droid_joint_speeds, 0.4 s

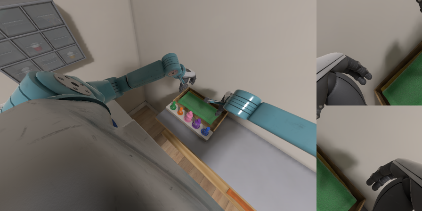R joints 85 10 -97 94 -146 76 -93, 523 41 156, 13 2 -99, 98 13 13, 71, tips 15 4 125, 21 90 126, 4 90 126. L joints 33 42 -29 114 30 -75 33, 524 247 156, 13 -2 -99, -99 11 -13, 73, tips 15 -3 125, 21 -91 126, 4 -91 126. Torso joints 363. Base. Camera 101 51 583, 41 41 -82, 71 -71 0

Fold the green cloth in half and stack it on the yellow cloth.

[0.00, 0.03, 0.00, 0.14, 0.04, 0.09, 0.05, 0.00, 0.000, -0.025, -0.005, 0.000, 0.024, -0.004, 0.000, 0.023, -0.002, -0.08, 0.07, 0.03, 0.15, 0.02, -0.05, 0.04, 0.00, 0.000, 0.023, -0.005, 0.000, -0.020, -0.005, 0.000, -0.022, 0.000, 0.000, 0.000, 0.000, 0.000]
